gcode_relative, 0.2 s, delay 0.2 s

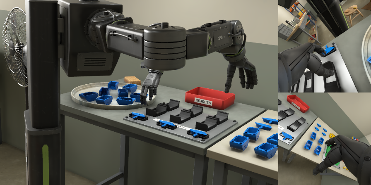R 449 -311 252, 0 0 -100, 91 42 0, 81, tips 13 -10 103, 18 89 104, 3 90 105, -11 90 102, -24 88 86. L 344 180 69, 1 -1 -100, 68 74 0, 58, tips 12 -4 105, 20 -75 105, 5 -75 105, -8 -34 56, -17 -33 50. Base. Camera -223 -1319 553, 32 91 -27, 95 -32 4

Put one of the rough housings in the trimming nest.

T2 G91 G1 X-15.3 Y42.2 Z-0.7 A-0.1 B0.1 C2.0 S58.0
